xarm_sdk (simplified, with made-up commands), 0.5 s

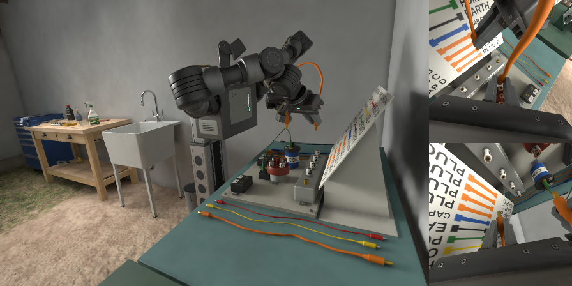R 546 -195 1072, 24 67 -71, -94 34 1, 14. L 433 -167 1071, 45 -54 -71, -77 -64 0, 14. Base. Camera 755 -1020 1237, -61 75 -26, 79 61 -9
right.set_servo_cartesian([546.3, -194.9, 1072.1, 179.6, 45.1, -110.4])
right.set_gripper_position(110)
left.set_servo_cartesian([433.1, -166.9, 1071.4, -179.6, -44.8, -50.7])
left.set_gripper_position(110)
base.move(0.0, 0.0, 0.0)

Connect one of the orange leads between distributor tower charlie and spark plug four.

right.set_servo_cartesian([546.5, -192.0, 1071.8, 179.7, 45.0, -110.3])
right.set_gripper_position(2)
left.set_servo_cartesian([433.3, -163.9, 1071.5, -179.7, -44.8, -50.7])
left.set_gripper_position(2)
base.move(0.0, 0.0, -4.5)
